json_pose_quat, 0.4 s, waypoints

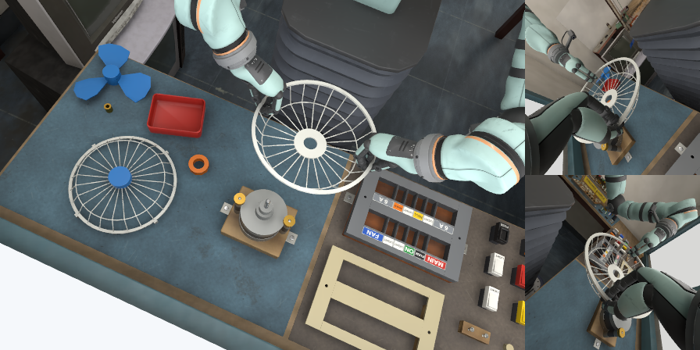R 373 -94 217, 1 0 -100, 13 99 0, 0, tips 13 35 103, 21 43 106, 5 42 103. L 401 117 216, 1 0 -100, 13 99 0, 0, tips 13 -36 104, 20 -43 106, 5 -42 104. Base. Camera 714 -15 756, -38 -5 -93, -38 92 11
{"right": {"position": [0.373, -0.094, 0.217], "rotation": [0.003, 0.065, 0.998, -0.001], "gripper": 0.000, "thumb": [0.013, 0.035, 0.103], "index": [0.021, 0.043, 0.106], "middle": [0.005, 0.042, 0.103]}, "left": {"position": [0.401, 0.117, 0.216], "rotation": [0.006, 0.065, 0.998, -0.001], "gripper": 0.000, "thumb": [0.013, -0.036, 0.104], "index": [0.020, -0.043, 0.106], "middle": [0.005, -0.042, 0.104]}, "base": [0.000, 0.000, 0.000]}

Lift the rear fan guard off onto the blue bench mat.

{"right": {"position": [0.337, -0.088, 0.157], "rotation": [0.000, 0.063, 0.998, -0.001], "thumb": [0.014, 0.045, 0.099], "index": [0.018, 0.036, 0.102], "middle": [0.004, 0.039, 0.102]}, "left": {"position": [0.365, 0.124, 0.158], "rotation": [0.001, 0.067, 0.998, -0.001], "thumb": [0.014, -0.047, 0.099], "index": [0.018, -0.035, 0.103], "middle": [0.005, -0.038, 0.102]}}
